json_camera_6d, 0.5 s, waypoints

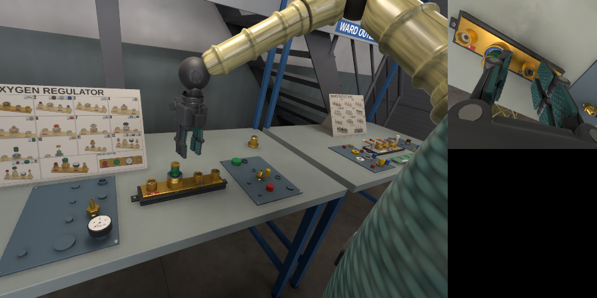R -114 -1 656, -15 89 44, 76 -19 63, 41. Camera 1334, 14 -88 -45
{"arm": {"position": [-0.114, -0.001, 0.656], "rotation": [-0.636, -0.425, 0.644, 0.757, -0.185, 0.626], "gripper": 0.041}}

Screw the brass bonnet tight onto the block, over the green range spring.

{"arm": {"position": [-0.023, -0.046, 0.773], "rotation": [-0.960, -0.235, 0.151, 0.238, -0.404, 0.883], "gripper": 0.063}}
